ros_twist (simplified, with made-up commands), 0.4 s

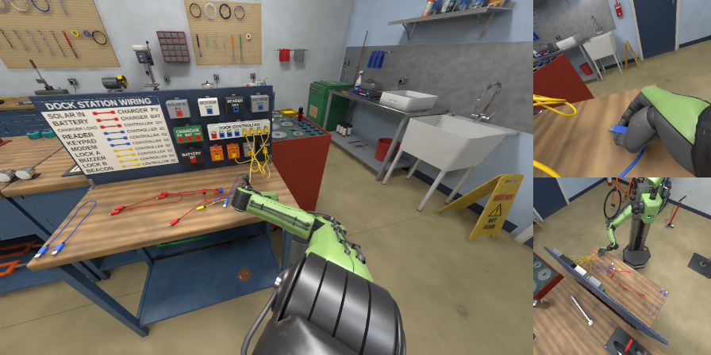R 399 -603 13, 48 -59 -66, -84 -53 -13, 2, tips 15 35 123, 16 60 124, 7 44 69, -10 40 61. Base. Head -60 36. Camera 93 -75 556, 41 -70 -58, -86 -50 0

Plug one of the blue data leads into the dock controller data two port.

twist: {linear: {x: 0.000, y: 0.000, z: 0.000}, angular: {x: 0.00, y: 0.00, z: 0.00}}
gripper: {position: 0.000}
thumb: {thumb_x: 0.000, thumb_y: 0.000, thumb_z: 0.000}
index: {index_x: 0.000, index_y: 0.000, index_z: 0.000}
middle: {middle_x: 0.000, middle_y: 0.000, middle_z: -0.011}
ring: {ring_x: 0.000, ring_y: 0.004, ring_z: -0.006}
cmd_vel: {linear: {x: 0.000, y: 0.000}, angular: {z: 0.000}}
head: {pan: 0.00, tilt: 0.00}
